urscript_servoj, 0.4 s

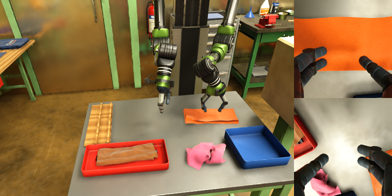R joints -3 20 92 -12 -73 -162, 647 -212 1002, 0 0 -100, -97 26 0, 49, tips 0 -34 145, 12 33 147, -12 33 146. L joints -29 20 75 -38 -107 -76, 539 42 902, 0 -2 -100, 13 99 -2, 55, tips 0 37 146, 12 -35 147, -12 -35 147. Torso joints 733. Base. Camera 1450 -241 1560, -84 -4 -54, -3 100 -4
servoj([-0.0551, 0.3506, 1.6006, -0.2077, -1.2825, -2.8343]) # right
rq_move(155) # right
set_thumb([0.000, -0.034, 0.145]) # right
set_index([0.012, 0.033, 0.147]) # right
set_middle([-0.012, 0.033, 0.146]) # right
servoj([-0.4997, 0.3527, 1.3037, -0.6613, -1.8635, -1.3286]) # left
rq_move(144) # left
set_thumb([0.000, 0.037, 0.146]) # left
set_index([0.012, -0.035, 0.147]) # left
set_middle([-0.012, -0.035, 0.147]) # left
set_torso([0.733])
set_base([0.000, 0.000, 0.0000])

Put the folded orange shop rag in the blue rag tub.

servoj([-0.0541, 0.3512, 1.5996, -0.2069, -1.2817, -2.8355]) # right
rq_move(154) # right
set_thumb([0.000, -0.034, 0.146]) # right
set_index([0.012, 0.032, 0.147]) # right
set_middle([-0.012, 0.032, 0.147]) # right
servoj([-0.5062, 0.3802, 1.2008, -0.6260, -1.8720, -1.1897]) # left
rq_move(143) # left
set_base([0.000, 0.000, 0.0003])
